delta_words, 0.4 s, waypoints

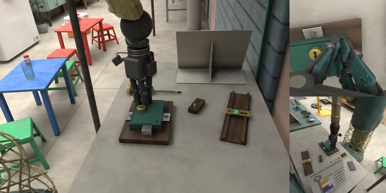R -38 416 677, -1 100 0, 56 0 83, 8. Camera 1276, -4 52 85, 100 8 0

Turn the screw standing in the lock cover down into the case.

R right 1 up 1 away 1 tipaway 0 close 8
